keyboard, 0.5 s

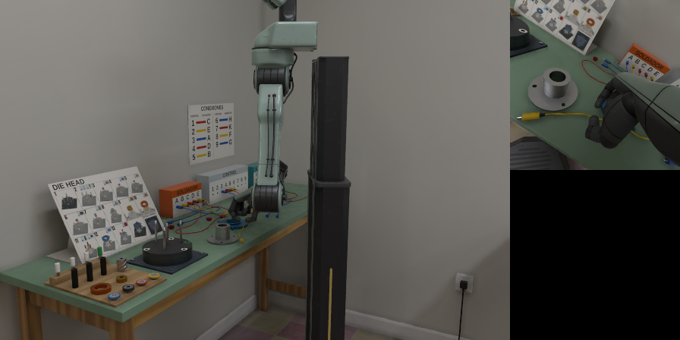R -49 542 1825, -7 98 -16, -91 0 42, 10, tips 22 36 128, 23 77 130, 8 53 89, -13 48 80. Base. Camera 586, 0 18 98, 100 0 0

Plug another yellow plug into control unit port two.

> a9 f15 s16 q1
